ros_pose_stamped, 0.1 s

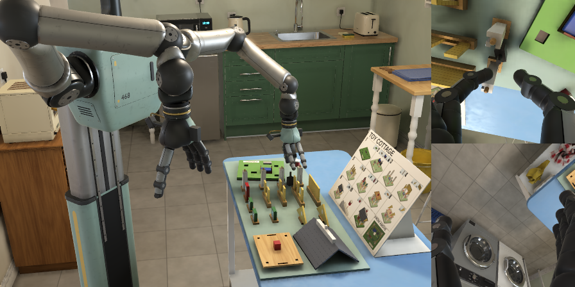R 497 -253 1242, 0 0 -100, 0 100 0, 126, tips 0 -75 145, 23 74 147, 0 74 147, -23 74 147. L 359 590 913, 8 -5 -100, -74 67 -9, 25, tips 0 22 145, 23 -102 130, 0 -20 146, -23 -102 129. Base. Camera 1114 -978 1722, -54 75 -39, 82 57 -3
right_pose: {position: {x: 0.4968, y: -0.2525, z: 1.2420}, orientation: {x: 0.000, y: -1.000, z: 0.001, w: 0.001}}
right_gripper: {position: 0.1261}
right_thumb: {thumb_x: 0.0000, thumb_y: -0.0753, thumb_z: 0.1451}
right_index: {index_x: 0.0230, index_y: 0.0736, index_z: 0.1467}
right_middle: {middle_x: 0.0000, middle_y: 0.0736, middle_z: 0.1467}
right_ring: {ring_x: -0.0230, ring_y: 0.0736, ring_z: 0.1467}
left_pose: {position: {x: 0.3589, y: 0.5902, z: 0.9127}, orientation: {x: -0.404, y: 0.913, z: -0.038, w: 0.027}}
left_gripper: {position: 0.0248}
left_thumb: {thumb_x: 0.0000, thumb_y: 0.0223, thumb_z: 0.1453}
left_index: {index_x: 0.0230, index_y: -0.1021, index_z: 0.1295}
left_middle: {middle_x: 0.0000, middle_y: -0.0202, middle_z: 0.1464}
left_ring: {ring_x: -0.0230, ring_y: -0.1025, ring_z: 0.1290}
base: {forward: 0.0000, left: 0.0000, turn_left: 0.000}

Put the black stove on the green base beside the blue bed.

right_pose: {position: {x: 0.4966, y: -0.2526, z: 1.2422}, orientation: {x: 0.000, y: -1.000, z: 0.000, w: 0.000}}
left_pose: {position: {x: 0.3677, y: 0.5845, z: 0.8993}, orientation: {x: -0.368, y: 0.929, z: -0.042, w: 0.016}}
left_gripper: {position: 0.0254}
left_thumb: {thumb_x: 0.0000, thumb_y: 0.0222, thumb_z: 0.1454}
left_index: {index_x: 0.0230, index_y: -0.1037, index_z: 0.1278}
left_middle: {middle_x: 0.0000, middle_y: -0.0206, middle_z: 0.1465}
left_ring: {ring_x: -0.0230, ring_y: -0.1032, ring_z: 0.1294}
base: {forward: 0.0001, left: -0.0001, turn_left: 0.000}
